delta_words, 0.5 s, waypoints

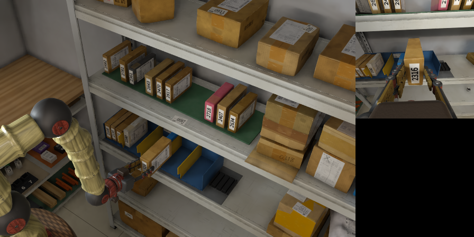R -131 1226 1078, 54 35 77, 82 0 -57, 45. Base. Camera 1483, 0 67 75, 100 0 0

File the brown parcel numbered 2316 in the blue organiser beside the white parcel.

R left 139 down 112 away 93 ccw 1 close 9 B500500500
